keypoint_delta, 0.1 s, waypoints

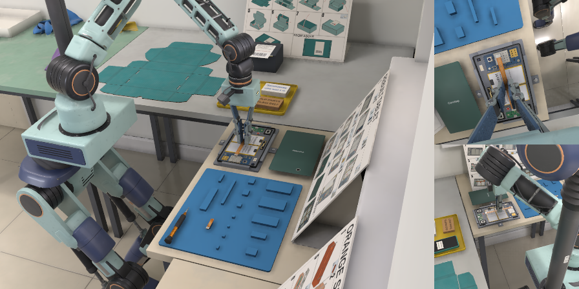R 16 813 1207, 0 100 -1, -93 0 37, 10. Base. Camera 1642, -4 57 82, 100 8 0

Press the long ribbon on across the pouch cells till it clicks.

R505507519496500502504500498 B500500500
